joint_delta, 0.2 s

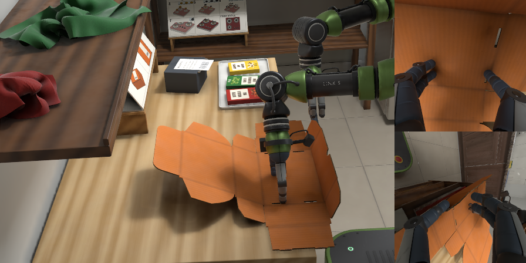R joints -23 -21 107 14 -80 -69, 301 15 75, 0 82 -57, 0 57 82, 40, tips 0 -29 146, 12 28 146, -12 28 146. L joints -10 -3 88 -38 -94 -81, 417 226 19, -4 -1 -100, 0 100 -2, 90, tips 0 54 145, 12 -53 146, -12 -53 147. Torso joints 745. Base. Camera 525 1421 912, 6 -85 -52, -100 -2 -8

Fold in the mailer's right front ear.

R459558481471458551499t500500500i500500500m500500500 L495506471495504509504t500501500i500500500m500494501 T499 B500500500
